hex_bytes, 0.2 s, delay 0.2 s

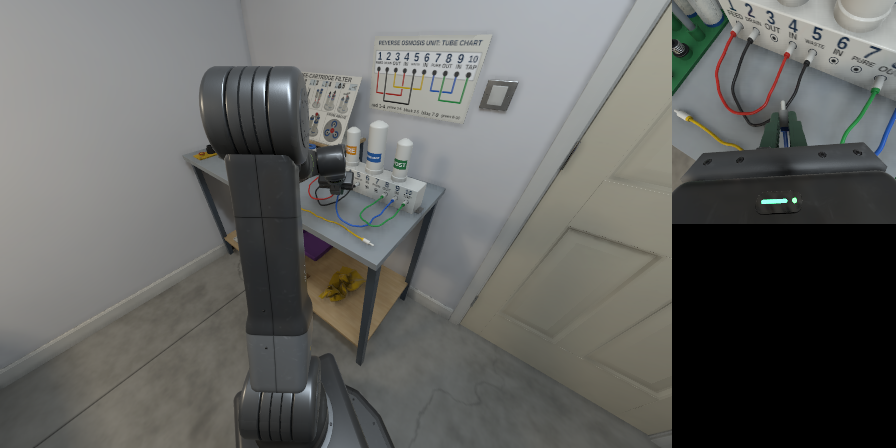R 9 426 730, 9 78 62, 99 0 -14, 12. Camera 512, 0 62 78, 100 0 0

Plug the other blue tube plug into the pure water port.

8C498A9366A27F19CEFFF
